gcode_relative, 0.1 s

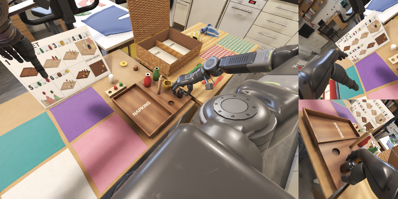R 248 -526 51, 0 -1 -100, 84 54 -1, 50, tips 15 14 124, 23 79 125, 6 79 125, -10 40 65, -21 39 59. L 532 -53 344, 0 0 -100, -100 0 0, 96, tips 15 12 123, 21 -106 124, 4 -106 125, -13 -107 122, -28 -104 102. Base. Head -46 52. Camera 64 -58 610, 40 -44 -80, -72 -70 3

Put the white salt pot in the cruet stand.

T1 G91 G1 X-0.1 Y0.2 Z1.4 A0.0 B0.0 C0.0 S53.3
T1 M100 (thumb) 0.1 -3.0 0.0
T1 M100 (index) 0.0 2.8 0.0
T1 M100 (middle) 1.0 2.9 0.1
